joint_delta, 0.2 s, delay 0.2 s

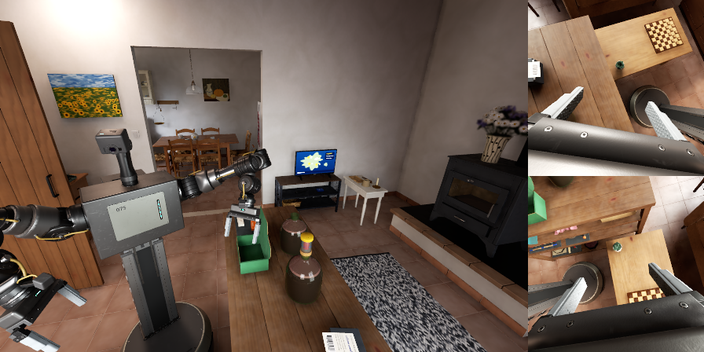R joints -30 136 36 117 -35 29 104, 503 -261 385, 22 42 -88, 88 -47 0, 110. L joints 125 55 -101 115 -68 25 98, 502 265 386, 22 -41 -88, -88 -47 0, 110. Torso joints 746. Base. Camera 1111 -132 930, -71 60 -37, 65 76 0

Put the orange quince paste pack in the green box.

R498504502499501500503500 L500502499499500501497500 B499500600
